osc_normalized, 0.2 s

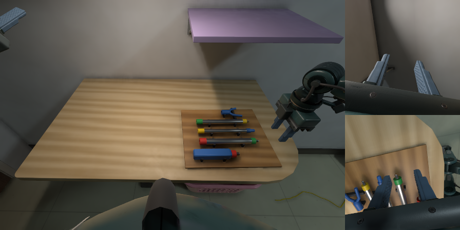R 416 -374 115, 1 0 -100, -100 3 -1, 42. L 545 325 457, 94 -27 19, 26 28 -92, 47. Base. Head -3 46. Camera 110 -4 528, 70 -4 -72, -5 -100 0

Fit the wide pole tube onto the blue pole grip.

[0.000, 0.000, 0.000, 0.000, 0.000, 0.000, 0.24, 0.157, 0.058, -0.355, -0.424, 0.390, 0.088, 0.15, 0.000, 0.000, 0.000, 0.000, 0.000]
